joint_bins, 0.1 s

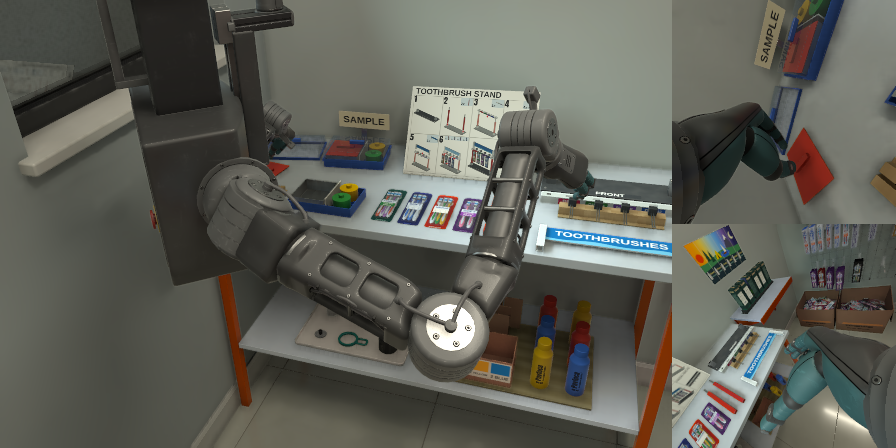R joints 57 51 -37 109 -117 75 -87, 606 -186 342, 18 74 -65, 86 -44 -27, 96, tips 15 -12 123, 21 106 124, 4 106 125, -13 107 122. L joints -13 23 44 112 -5 -79 -7, 295 713 84, -35 45 -82, -78 -63 -1, 12, tips 15 -28 125, 15 -65 126, 6 -43 74, -10 -40 66. Torso joints 391. Base. Camera -86 -1053 871, 26 82 -51, 94 -33 -6

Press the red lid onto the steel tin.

128 128 128 128 128 128 128 255 128 128 128 128 128 128 128 128 128 128 128 128 127 130 132 120 131 135 126 31 128 128 128 128 128 128 128 128 128 128 128 128 128 128 128 128
